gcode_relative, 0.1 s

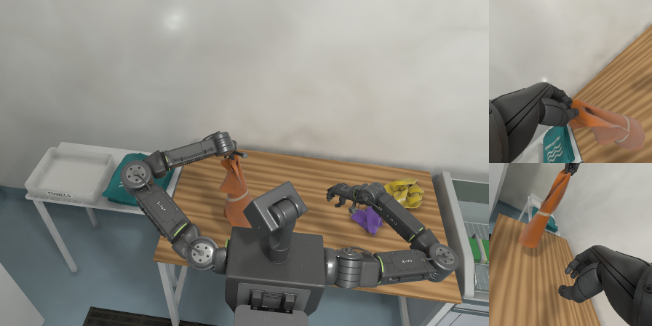R 458 -251 430, 12 13 -98, 68 71 18, 22, tips 13 22 104, 18 57 105, 3 57 105, -10 57 102, -24 59 92. L 517 156 558, 5 0 -100, -100 7 -5, 0, tips 20 -44 102, 18 -59 105, 7 -45 107, -10 -47 102, -24 -48 92. Base. Camera -552 45 1651, 69 4 -72, 9 -100 3

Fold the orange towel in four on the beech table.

T1 G91 G1 X0.0 Y0.0 Z0.0 A0.0 B0.0 C0.0 S22.6
